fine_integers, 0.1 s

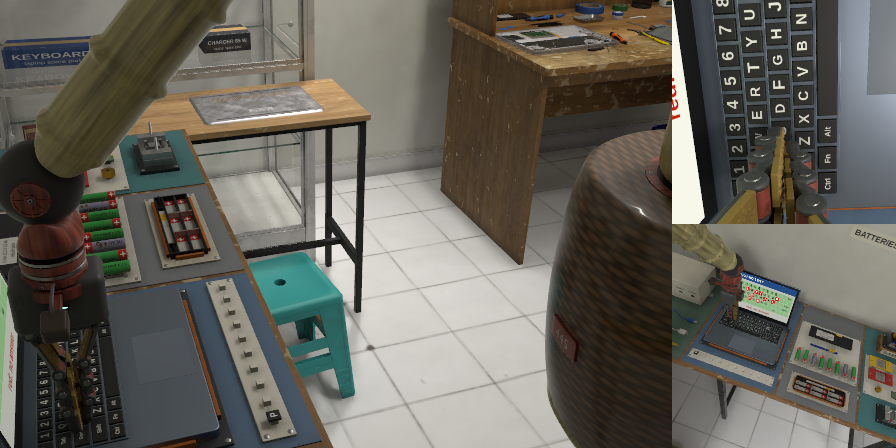R 756 -37 35, 1 0 -100, -99 -15 -1, 0. Base. Camera 598 672 628, -16 -87 -47, -98 18 1
75558,-3685,3515,-23720,20474,-116,0,0,0,0

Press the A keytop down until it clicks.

75204,-3660,2595,-23792,20536,-38,39,23,-4,3
